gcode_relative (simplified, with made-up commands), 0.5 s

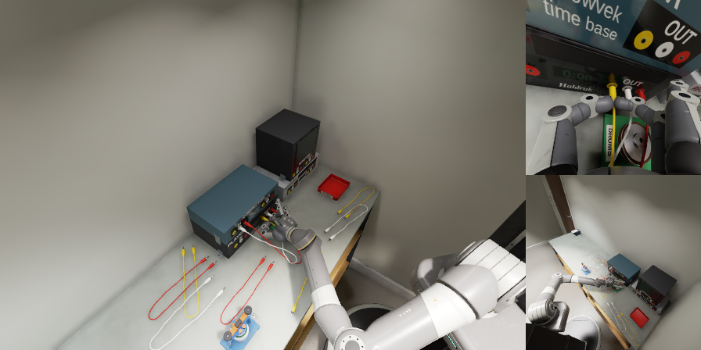R 495 -537 45, 36 -82 -45, -77 -53 35, 0, tips 0 -12 158, 30 102 174, 0 11 161, -30 104 172. Base. Camera 672 211 1017, -15 -73 -67, -98 20 -1

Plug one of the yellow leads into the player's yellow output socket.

G91 G1 X3.7 Y-5.9 Z0.5
M100 (ring) 0.0 -9.0 3.5
